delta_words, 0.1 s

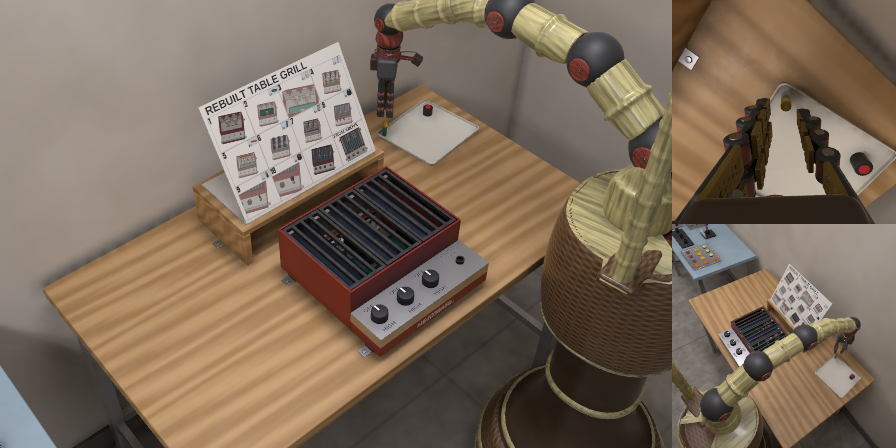R 136 1396 1888, 0 100 -1, 14 1 99, 27. Base. Camera 1503, 0 70 71, 100 0 0

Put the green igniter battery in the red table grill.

R down 8 away 2 B500500500
